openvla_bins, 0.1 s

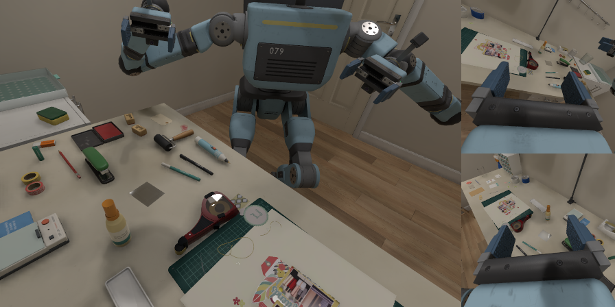R -201 -279 561, 9 81 -58, -97 -6 -22, 94. L 327 -173 565, -80 42 -43, -59 -70 40, 94. Camera 493, 6 -79 -61

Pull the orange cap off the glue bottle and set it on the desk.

135 136 126 130 118 118 255 128 128 128 128 128 128 255
